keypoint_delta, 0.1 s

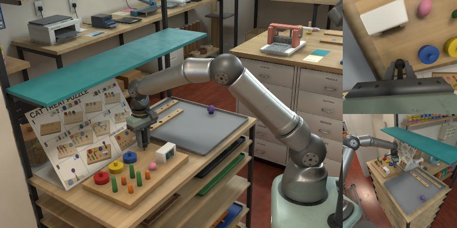R -148 772 1322, 0 100 0, -73 0 -68, 26. Base. Camera 832, -2 44 90, 100 5 0

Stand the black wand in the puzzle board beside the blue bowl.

R501501500479500483517500518 B500500500
